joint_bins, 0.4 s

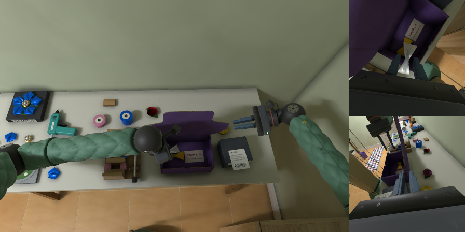R joints 38 56 -56 89 -46 74 -96, 701 -301 956, -23 90 -38, 97 25 0, 13. L joints 34 28 -66 124 -144 89 18, 542 -54 924, 21 -26 -94, -84 -54 -3, 34. Torso joints 850. Base. Camera 248 -122 1786, 46 8 -88, 21 -98 2

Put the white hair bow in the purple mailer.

128 128 128 128 128 128 128 31 134 105 121 89 139 100 90 73 128 128 128 128
